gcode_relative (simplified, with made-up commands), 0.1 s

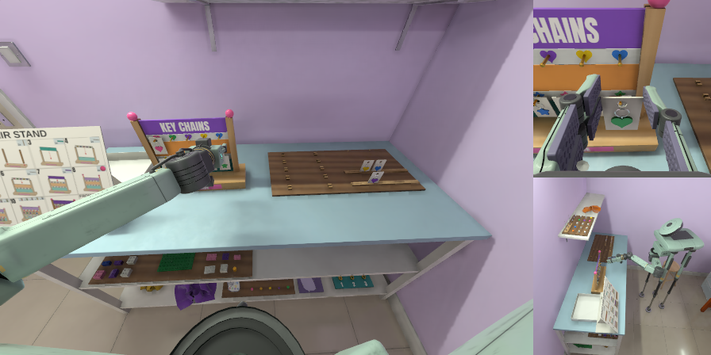R 770 -50 234, 89 -28 -35, -30 -95 0, 45. Base. Head -21 42. Camera 235 -30 551, 70 -27 -66, -35 -94 0

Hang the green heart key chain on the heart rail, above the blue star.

G91 G1 X7.6 Y27.6 Z2.5 A0.0 B0.0 C0.0 S41.6
